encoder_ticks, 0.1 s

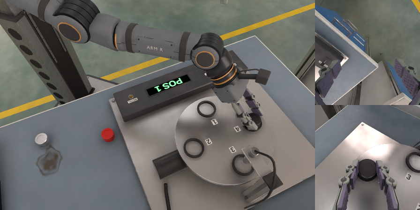R joints 56 -5 35 -15 -49 -162, 817 -198 118, 69 -12 -72, -17 -99 0, 37. L joints 56 0 60 0 -116 0, 641 217 186, 0 0 -100, 0 100 0, 106. Torso joints 722. Camera 708 -563 664, -23 48 -85, 93 37 -4
2689,1997,2448,1878,1494,207,37,2685,2048,2731,2048,730,2048,106,722

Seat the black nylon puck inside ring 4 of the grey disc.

2688,1996,2448,1877,1494,208,58,2685,2048,2730,2048,730,2048,106,722
